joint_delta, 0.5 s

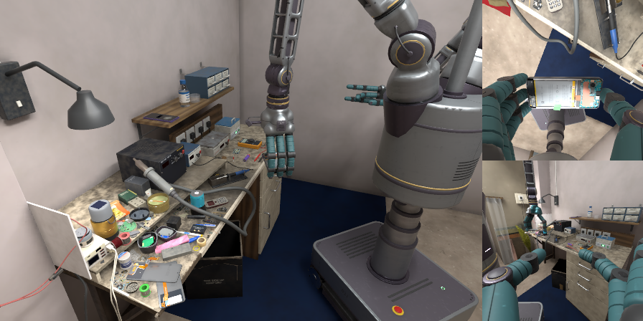R joints 53 65 17 100 35 73 -67, 501 -145 1031, 0 100 1, 100 0 0, 74, tips 0 -53 232, 37 161 210, 0 50 235, -37 164 207. L joints 37 26 -30 133 38 8 63, 227 576 935, 1 -1 -100, 96 -28 1, 160, tips 0 99 232, 37 -88 234, 0 -89 234, -37 -86 234. Torso joints 239. Camera -701 1115 1503, 81 -34 -47, -39 -92 -1

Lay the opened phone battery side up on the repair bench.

R500502499498499500500499t500500500i500504496m500501500r500500499 L495510392418512604646485t500469502i500517501m500514501r500516501 T502
